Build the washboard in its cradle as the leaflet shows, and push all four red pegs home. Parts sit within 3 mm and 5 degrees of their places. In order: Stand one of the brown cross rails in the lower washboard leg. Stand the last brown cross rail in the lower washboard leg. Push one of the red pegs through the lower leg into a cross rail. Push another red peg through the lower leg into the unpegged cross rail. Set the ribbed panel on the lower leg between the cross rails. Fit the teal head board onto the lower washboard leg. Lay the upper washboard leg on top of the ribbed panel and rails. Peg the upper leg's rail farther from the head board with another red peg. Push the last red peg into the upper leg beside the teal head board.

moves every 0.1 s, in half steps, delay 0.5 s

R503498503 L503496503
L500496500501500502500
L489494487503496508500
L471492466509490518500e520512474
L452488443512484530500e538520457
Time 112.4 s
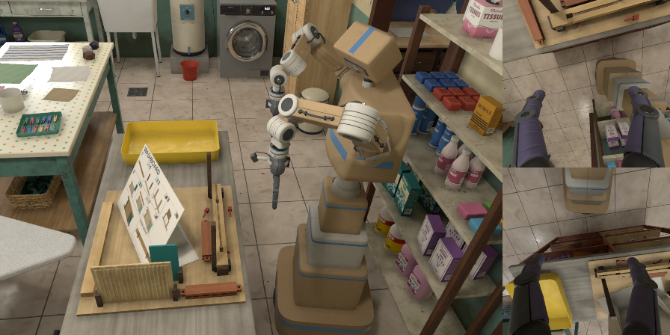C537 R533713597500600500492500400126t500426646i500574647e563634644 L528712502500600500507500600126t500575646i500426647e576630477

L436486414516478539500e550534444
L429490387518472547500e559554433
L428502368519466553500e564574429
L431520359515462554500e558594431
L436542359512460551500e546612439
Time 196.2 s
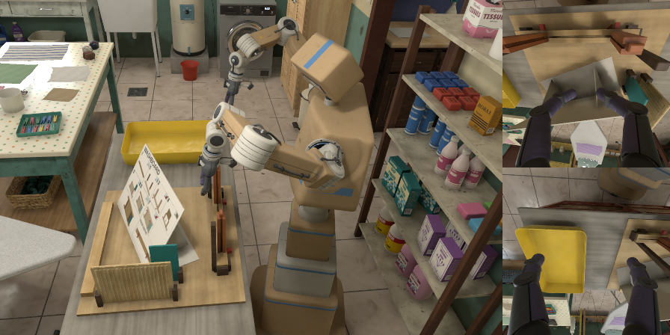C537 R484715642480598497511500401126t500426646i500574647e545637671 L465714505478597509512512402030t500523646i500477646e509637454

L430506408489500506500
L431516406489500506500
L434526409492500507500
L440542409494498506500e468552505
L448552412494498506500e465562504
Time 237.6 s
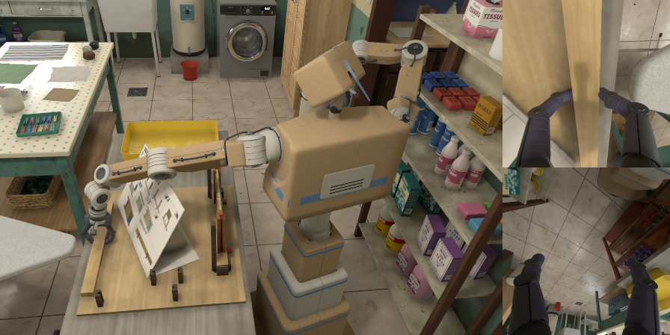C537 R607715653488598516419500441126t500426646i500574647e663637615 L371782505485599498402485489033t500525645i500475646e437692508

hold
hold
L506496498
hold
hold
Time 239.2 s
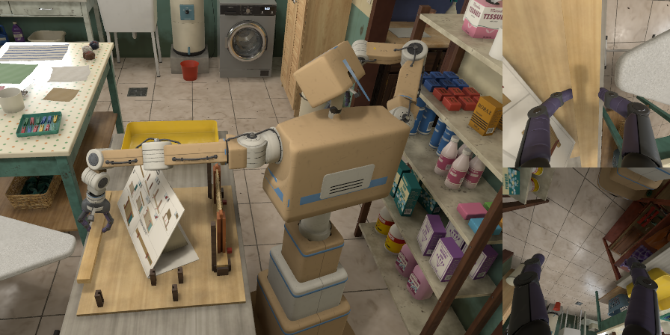C537 R607715653488598516419500441126t500426646i500574647e663637615 L371765506484599497402483489033t500524645i500475646e435680504

hold
R504494499 L506490498
R504482499e501506515 L506480498e501488508
R501466497e502506525 L506464500e501476515
R504454499e502496523 L506450500e502464516
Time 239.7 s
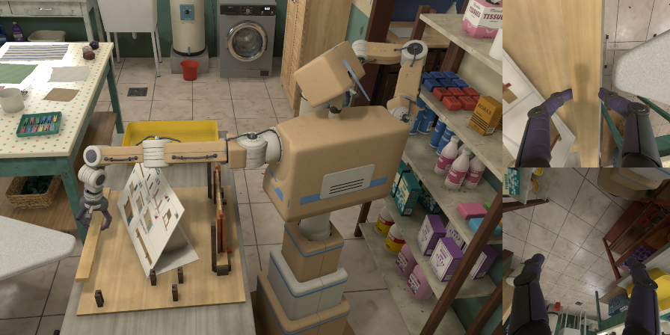C537 R607715653488598516419500441126t500426646i500574647e663637615 L371763505485599498402485489033t500524645i500475646e435680506

R504446499e496486518 L506442498e502460516
R504446499e495478515 L506442498e501458515
R503450497e493468509 L506446498e500458511
R503456497e493462505 L506454498e501462508
R502454499e494458502 L506452498e500460506
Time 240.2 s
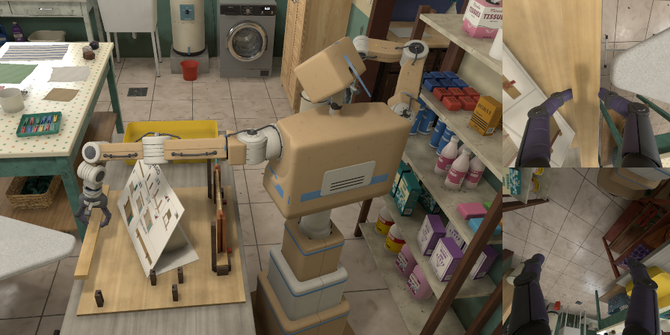C537 R607709653488598516419500441126t500426646i500574647e664637618 L371757506485599498402485489033t500524645i500475646e435676507

R502458499e494460502 L506454498e500462506
R504460499e494460502 L506458500e499462504
R503472497e498466505 L506470500e501470502
hold
hold
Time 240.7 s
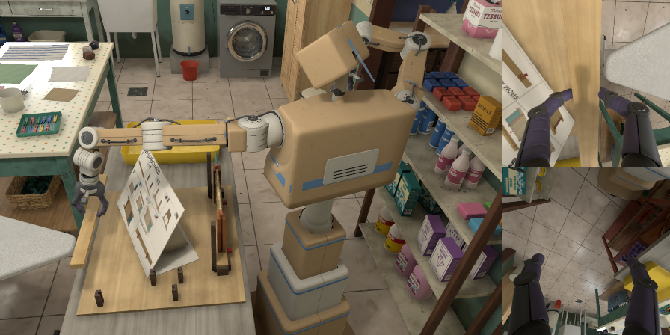C537 R607696653488598516419500441126t500426646i500574647e664629620 L371744505485599498402485489033t500524645i500475646e435664509

hold
R504496499 Lt500469486i500546473
hold
hold
B501498504
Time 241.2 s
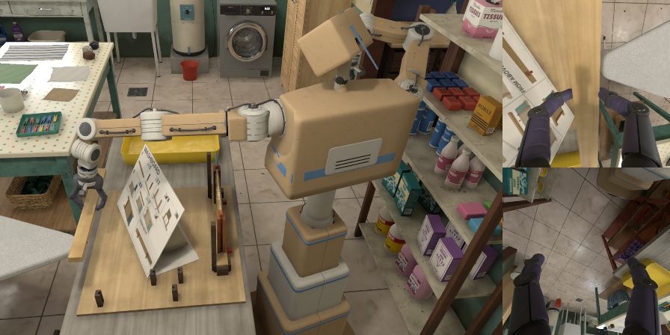C537 R607691653488598516419500441126t500426646i500574647e664622620 L371739505485599498402485489033t500524645i500475646e436658509

B501496510
B502493517
B504490524
B505487531
B506484537
B507482544
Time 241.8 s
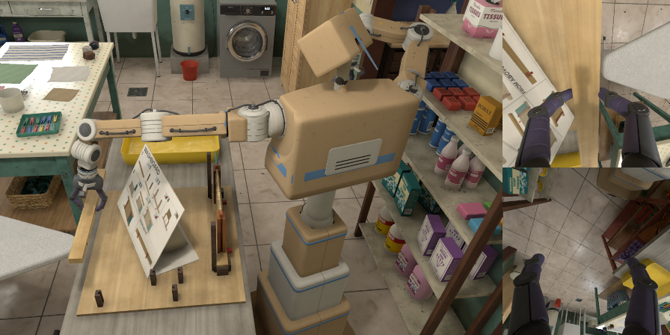C537 R606691654488598516420500440126t500426646i500574647e663622622 L372739503485599498402485488033t500525645i500475646e437658508

B508479550
B509477555
B510474561
B511472566
B512471570
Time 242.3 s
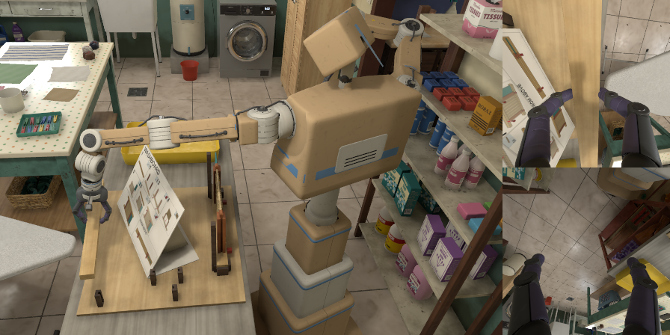C537 R596691663486598514428500431126t500426646i500574647e657622637 L382739484485599496404485476033t500525645i500475646e446658496

B512470573
B513468577
B514466582
B514466583
B515465585
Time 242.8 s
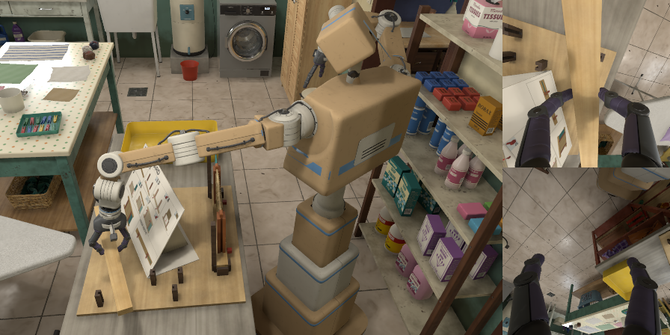C537 R576691674483598511445500416126t500426646i500574647e640622664 L407738452486599493412485455033t500525645i500475646e467658478

B516464587
B515465585
B515465587
B515465586
B515465585
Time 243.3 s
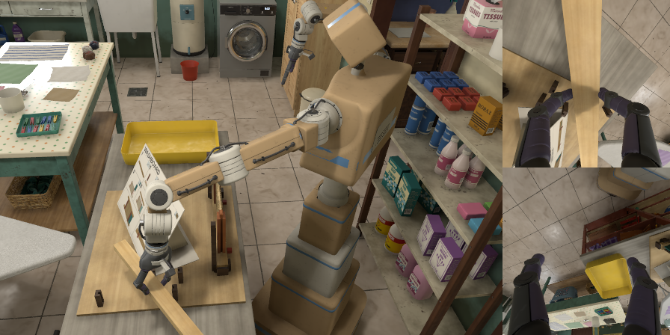C537 R545690682481598505473500404126t500426646i500574647e610622691 L451739419489599489430485431033t500525645i500475646e499658462

B514465583
B514467580
B513468578
B513469575
B512470572
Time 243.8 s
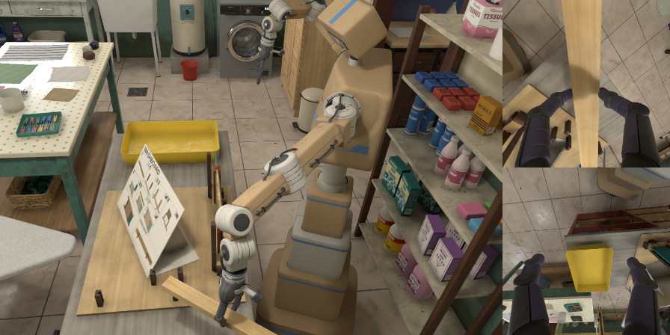C537 R511690680480598499504500400126t500426646i500574647e570622708 L505739401493599486455485412033t500525645i500475646e537658457

B511472566
B510474561
B510477557
B509479553
B507481546
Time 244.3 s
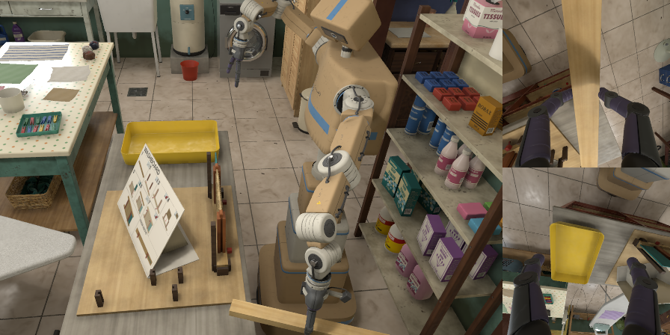C537 R484691669481598493532500405126t500426646i500574647e532622713 L556739400497599485482485403033t500525645i500475646e571658463

B506483539
B505486533
B504489526
B503492519
B502495512
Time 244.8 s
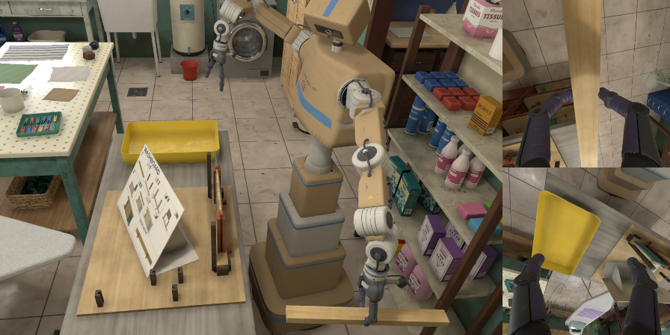C537 R467691657483598490550500413126t500426646i500574647e509622710 L589739407500599485500485401033t500525645i500475646e590658470

hold
hold
hold
hold
hold
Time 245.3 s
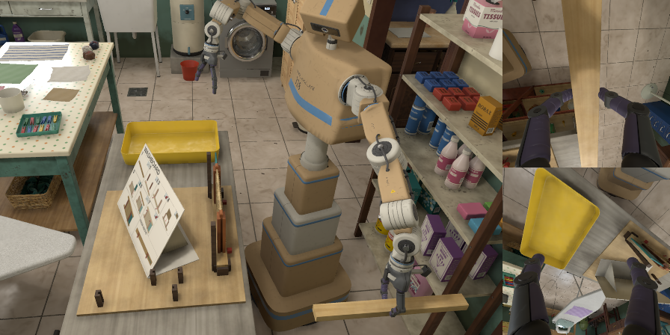C537 R459691650484598488558500419126t500426646i500574647e493622706 L606739413502599485510485402033t500525645i500475646e603658478

L480488522504508499500e518478498
L457478541506516498500e537470498
L437470556508524497500e534474499
L425462564511530494500e509474501
L413462573511532496500
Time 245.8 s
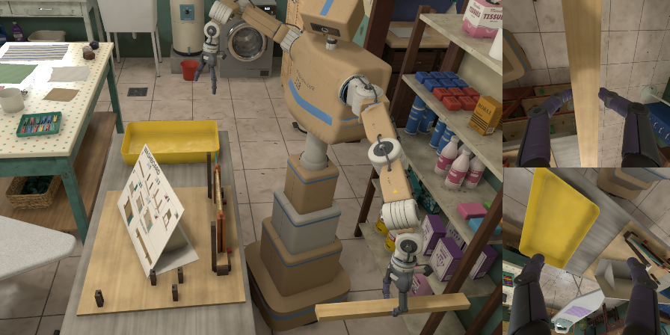C537 R459690650484598488559500419126t500426646i500574647e493622707 L607739413502599485511485402033t500525645i500475646e603658478

L408462577511534496500
L409462579512534498500
L408462581513534500500t500469487i500546472
L410464582511534500500
L413466584509534501500
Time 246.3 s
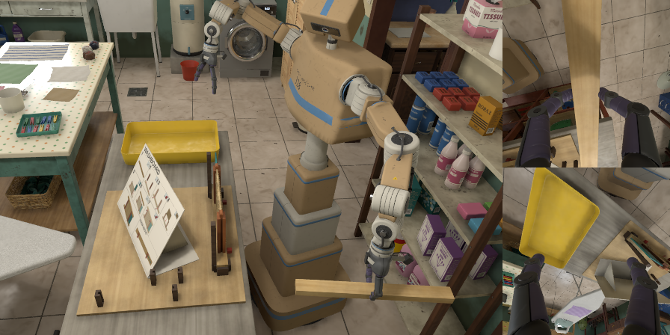C537 R459691650484598488558500419126t500426646i500574647e493622707 L589732426502600491488492401033t500525645i500475646e611651478

L415466583508532504500e458466506
L415468585506532506500e460468508
L414470587505532507500e456474509
L414470592503532508500e455470511
L415472591501532508500e450472513
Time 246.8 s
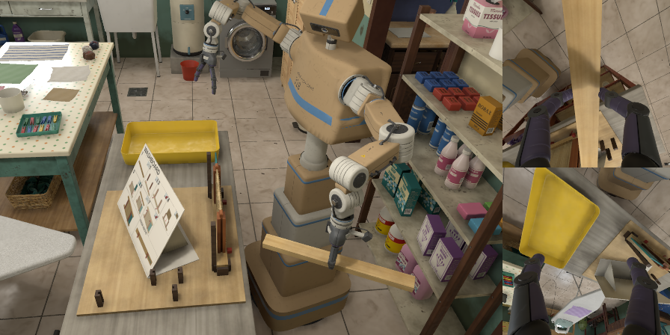C537 R459691650484598488558500419126t500426646i500574647e493622707 L564723446502600499457500409033t500525645i500475646e603643478

L416472593500532511500e450474515
L419476594498530511500e451476517
L421478594496528512500
L419482596495530510500
L420484598495530510500
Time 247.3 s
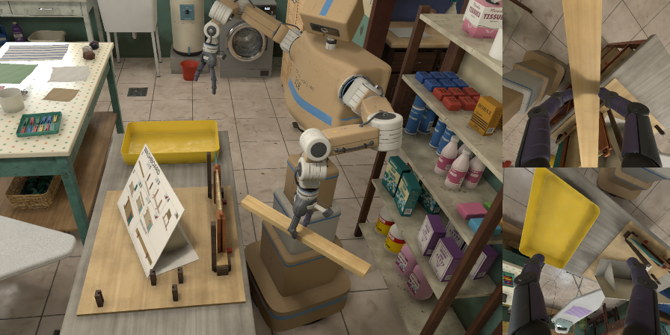C537 R459690650484598488558500419126t500426646i500574647e493622707 L540716467496600500433497426033t500525645i500475646e594635481

L421488596494528508500
L419492596494528506500
L419496596495528504500
L422500593496528501500
L421506594496530499500e410498581
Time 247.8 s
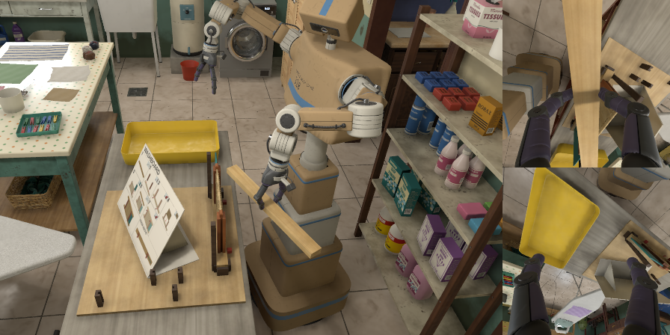C537 R459691650484598488558500419126t500426646i500574647e493622707 L518712491487599497416487447033t500525645i500475646e579630486

L425512588497528499500e413504590
L432516579499524496500
L443518567500520494500
L457514551501516496500
L470510536501512497500
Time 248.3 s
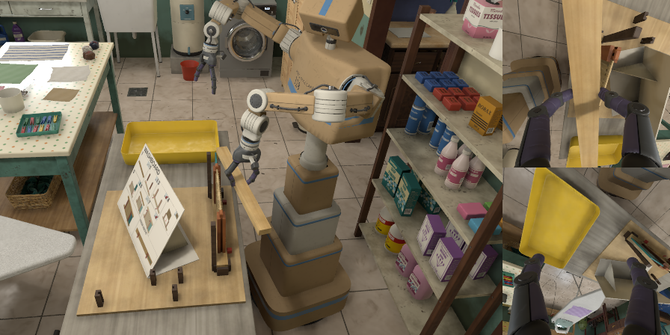C537 R459691650484598488558500419126t500426646i500574647e493622707 L495712515485599496406484471033t500525645i500475646e556628502

L487504517
hold
hold
hold
L508506497
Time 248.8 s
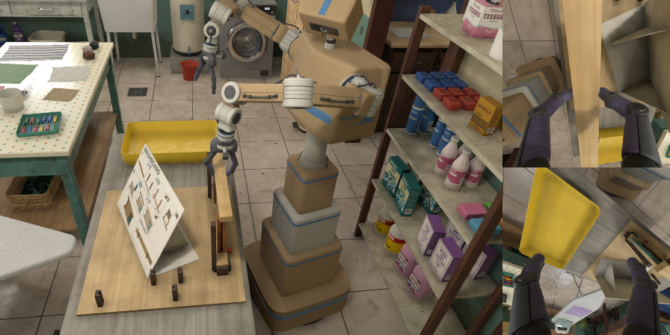C537 R459691651484598488558500419126t500426646i500574647e493622707 L480717532489599499401489488033t500525645i500475646e540632522

L509516497501500502500
L509520497
L509518495499500503500
L509516497
L506514498
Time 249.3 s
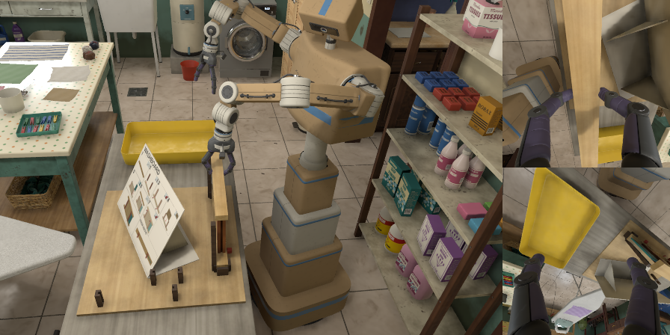C537 R459691651484598488558500419126t500426646i500574647e493622707 L480718532489599499401489489033t500525645i500475646e540633522

L504510499
L504510499
L504510501
L504512501
L504512499
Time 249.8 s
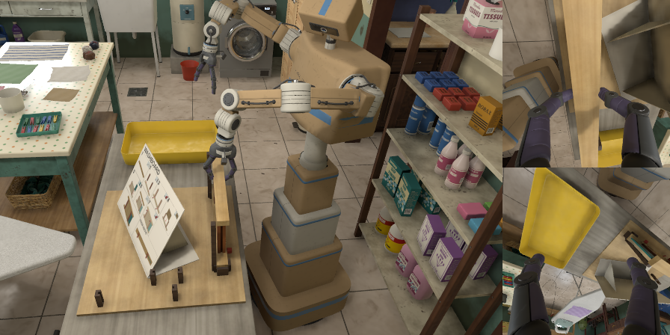C537 R459691651484598488558499419126t500426646i500574647e493622707 L481724532488599499401488489033t500525645i500475646e540636520

L504512499
hold
hold
hold
L504502499t500475491i500537482
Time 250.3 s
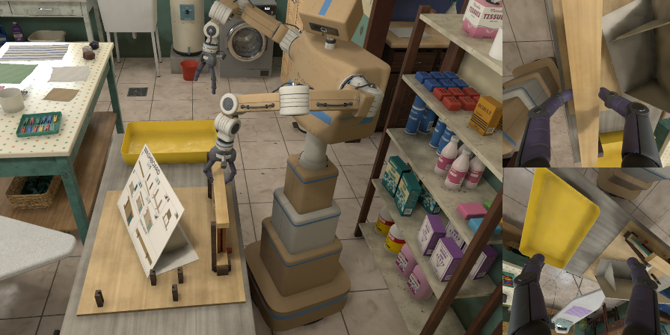C537 R459691651484598488558499419126t500426646i500574647e493622707 L480728532488599499401488489033t500525645i500475646e540638520

Lt500491498i500514496
Lt500501500i500499500
Lt500503500i500497500
Lt500505500i500496500
Lt500509500i500492500
Lt500507500i500492500
Lt500504500i500495500
L504492501
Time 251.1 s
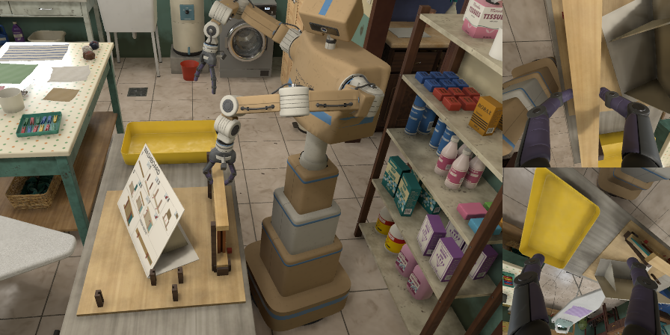C537 R459691651484598488558499419126t500426646i500574647e493622707 L480728532488599499401487489037t500527646i500473646e539639520

L504472501
L506454500501502502500t500495500i500504500
L518456496495512510500
L534470494490524520500t500499500i500501500
L552484490485534529500t500493499i500511499
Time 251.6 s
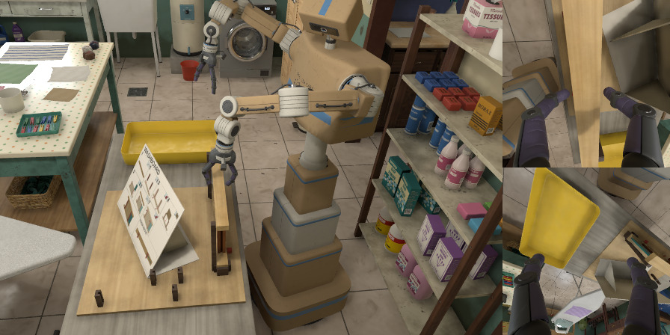C537 R459691651484598488558499419126t500426646i500574647e493622707 L480729532488599499401488489054t500536646i500465646e539639520

L561494491480540534500t500499500i500502500
L562500495478540533500t500493499i500510499
L557500499478536529500t500502501i500497501
L542500500483528523500
L530498500488520515500
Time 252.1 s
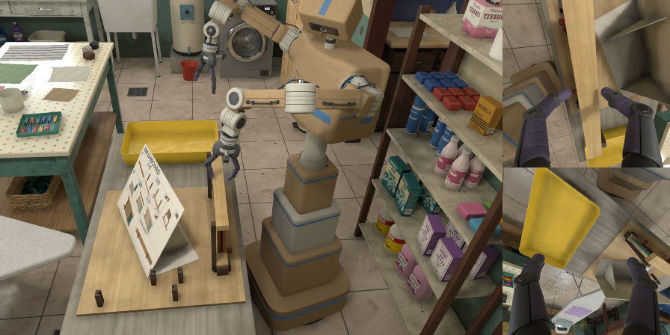C537 R459691651484598488558499419126t500426646i500574647e493622707 L484720531477597495403477502047t500532646i500468646e548632509

L519498500494510508500
L508498499497504503500
hold
hold
hold
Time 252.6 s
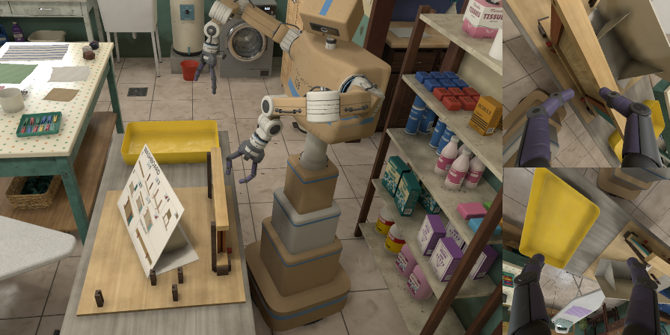C537 R459691651484598488558499419126t500426646i500574647e493622707 L497720530450586490418457537042t500530646i500471647e558631498

hold
L503498501
L501498502
hold
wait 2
R504500501 L503500501
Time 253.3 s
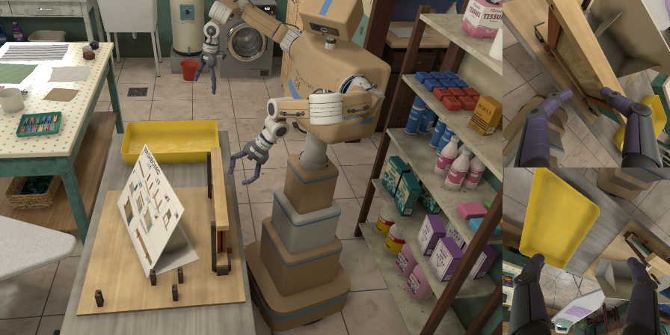C537 R459691650484598488558500419126t500426646i500574647e493622707 L498720530448585490420456541043t500530646i500470647e558631498

R504508501e498510494 L503508501e500528494
R504518499e498522494 L504518499e502548489
R502528499e498534494 L504530499e502560489
R502538499e496542495 L503538501e501564491
R503550501e497548497 L503548501e499572492
R504552501e497550497 L503550501e500572494
R504546501e497548497 L503548501e501566496
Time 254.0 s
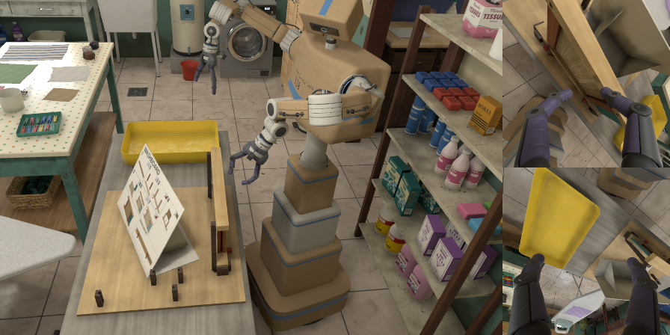C537 R459692651484598488558500419126t500426646i500574647e493623707 L498721530448585489420456541043t500530646i500470647e558633498

R504542501e497546497 L504544501e501562496
R503540501e497544497 L503540501e499558496
R502536499e498540494 L503536501e499554498
R502538499e498542494 L502538499e499554498
R504540499e496544495 L502540499e499556498
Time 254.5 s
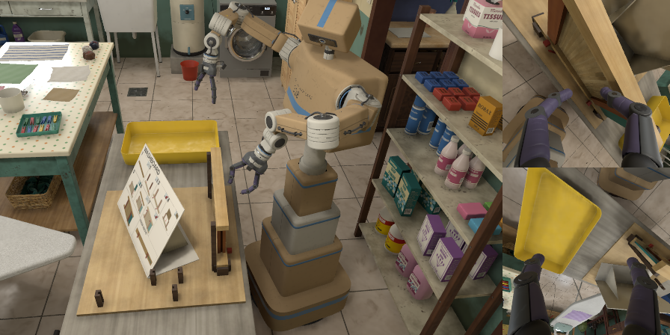C537 R459705650484598488559500419126t500426646i500574647e492636707 L498734530448585490420456541043t500530646i500470647e559654495

R504538501e497542497 L502540499e499552498
R503538501e497540497 L503538501e499552498
R503538501e499540496 L504538501e499552498
R502536499e498540494 L503536501e499552498
R504540499e496544495 L503540501e499556498
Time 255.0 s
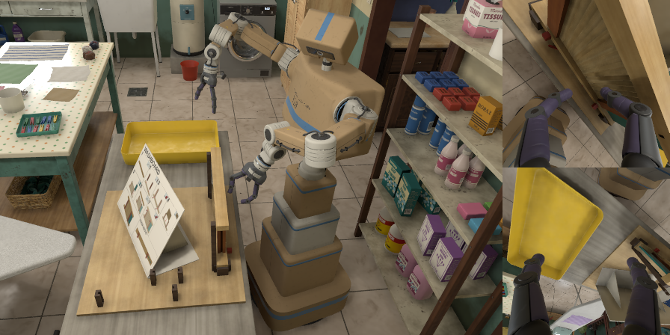C537 R459716650484598488558500419126t500426646i500574647e492648707 L498746530448585490420456541043t500530646i500470647e559669494

R504538501e497542497 L503538501e499554498
R503536501e497540497 L503536501e499552498
R503534501e497538497 L503534501e499550498
R504534501e496538495 L504534499e499550498
R504532499e499536496 L502532499e499552498
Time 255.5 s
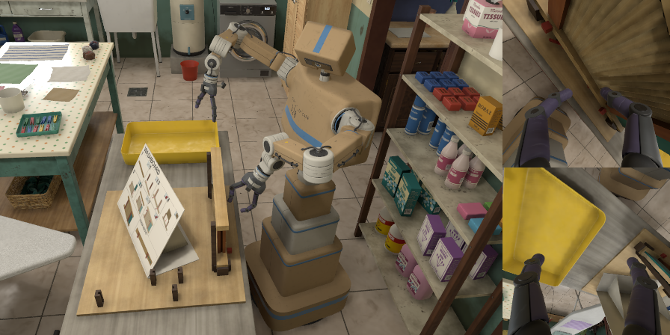C537 R459727650484598488558500419126t500426646i500574647e492659707 L498757530448585490420456541043t500530646i500470647e559682493

R502528499e500536494 L503528501e497550499
R503518501e500528494 L503518501e498542501
Le499526503
hold
hold
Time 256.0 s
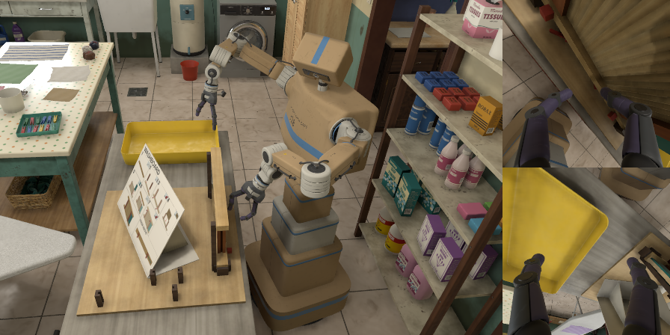C537 R459737650484598488558500419126t500426646i500574647e492669707 L498767530448585490420456541043t500530646i500470647e559696493

hold
R502500499
L502500499502498499500
L502500495508488504500
L502498489516476509500e516502486
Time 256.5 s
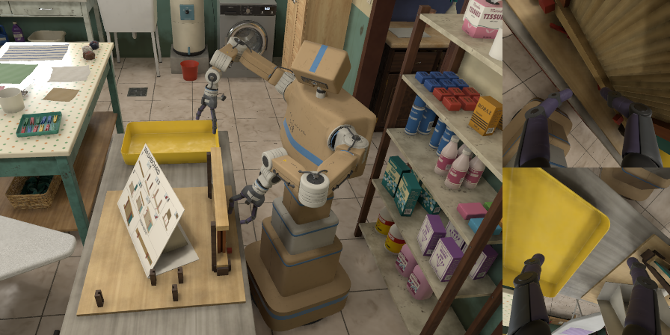C537 R459740650484598488558500419126t500426646i500574647e492672707 L498770530448585490420456541043t500530646i500470647e559701493

L502498480526466514500
L500500477533458516500
L500500477538452516500
L501500478540450518500
L502500480543450519500
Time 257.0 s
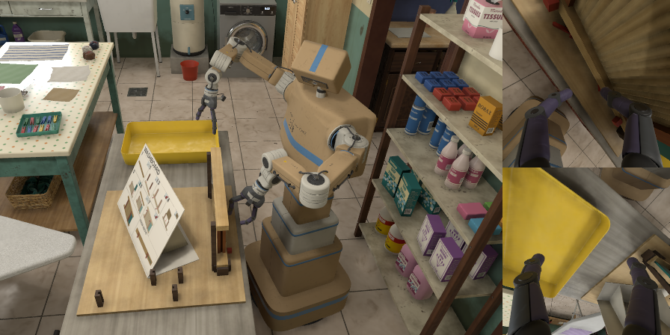C537 R459741650484598488558499419126t500426646i500574647e492672707 L498771529446584490418451531043t500530646i500470647e560702491

L502500482545450518500
L501498485544452516500
L502498487546452518500
L502496489548454517500
L503498490548456517500
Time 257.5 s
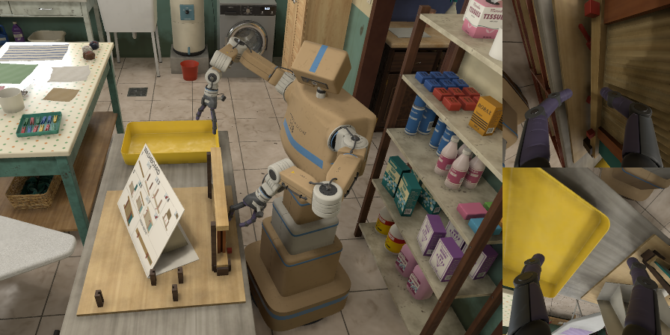C537 R459741650484598488558499419126t500426646i500574647e492672707 L497771523437578492426438476043t500530646i500470647e572707485

L501496491550456516500
L501498491550456514500
L502496493551458514500e535510492
L502498495554460515500
L503496497554462515500
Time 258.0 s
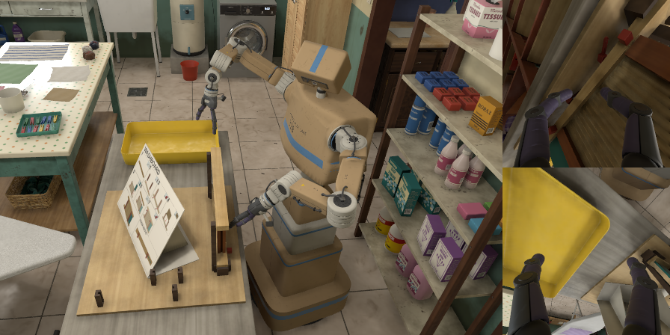C537 R459741650484598488558499419126t500426646i500574647e492672707 L497771519429570494457450424043t500530646i500470647e583713481

L502496495554460515500
L502496495555462512500
L503496497555464512500
L503498497555466512500
L502498499558466514500
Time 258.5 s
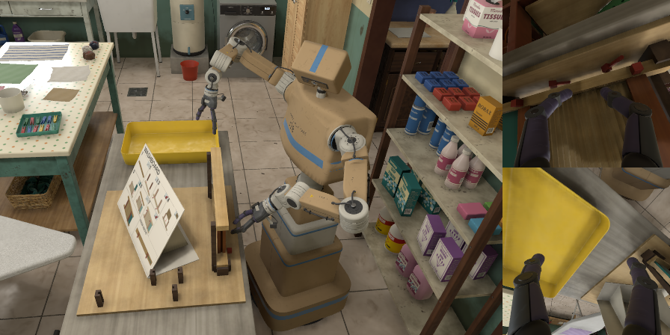C537 R459741650484598488558500419126t500426646i500574647e492672707 L497771517422562497497491400043t500530646i500470647e593717480

L501496497560466513500
L503496497560468513500
L504498499560470513500
L502498499559470511500e510512503
L501500497559472511500
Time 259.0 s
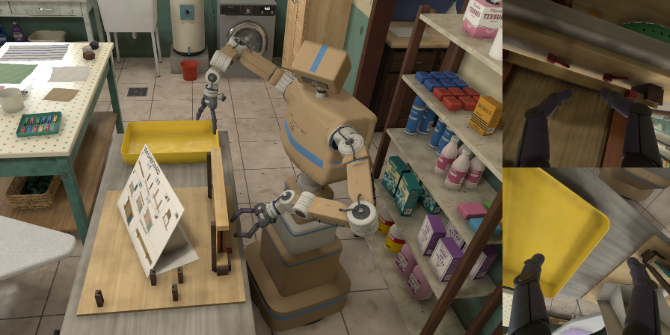C537 R459741650484598488558500419126t500426646i500574647e492672707 L497771516416554499528543414043t500530646i500470647e600721480

L501500497561474510500
L503502497561474510500
L503502497563474510500
L503502497565476509500
L502504495565478511500e503510503
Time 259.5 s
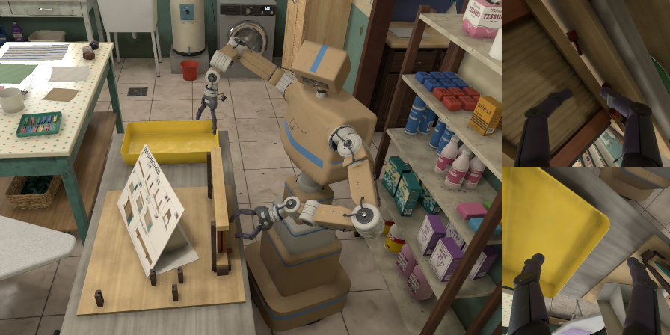C537 R459741650484598488558500419126t500426646i500574647e492672707 L497770515410544501540583460043t500530646i500470647e605724481

L504506494565480511500
L504506492565480509500
L504510492567482508500
L504510492565484509500
L503514490567484508500
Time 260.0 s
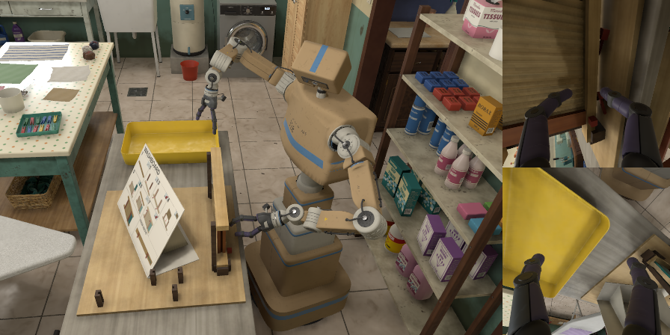C537 R459741650484598488558500419126t500426646i500574647e492672707 L497772514406534503534591522043t500530646i500470647e607727482

L504516488566486507500
L504520486566488507500
L505524483564490507500
L505526483560490507500
L505526483553492505500
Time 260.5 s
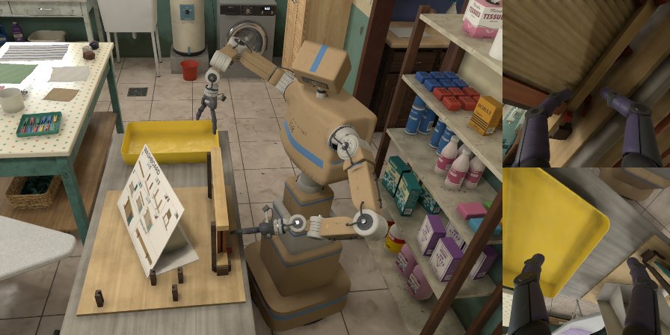C537 R459741650484598488558500419126t500426646i500574647e492672707 L497775511403524505519563575043t500530646i500470647e609732484

L505524485542496504500
L504516488529496505500e493514509
L502508495516498503500
hold
hold
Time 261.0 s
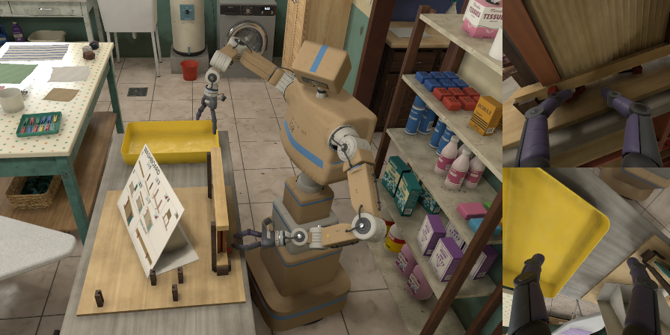C537 R459741650484598488558500419126t500426646i500574647e492672707 L498781507401514506508514599043t500530646i500470647e609738487

hold
hold
L478500504499500498500
L456500507
L448500508
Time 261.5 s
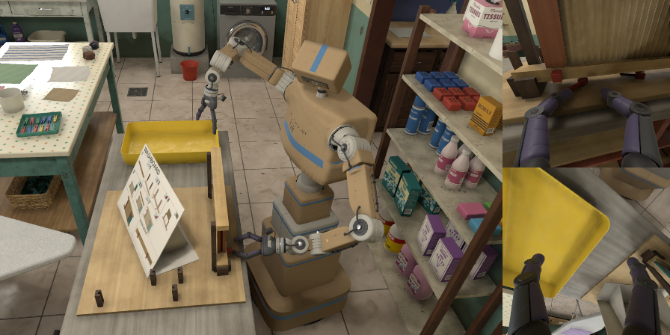C537 R459741650484598488558500419126t500426646i500574647e492672707 L498784505401511507507500600043t500530646i500470647e608740488

L458500506
L469498509
L483498512
L496496518
L504496522
L507498527
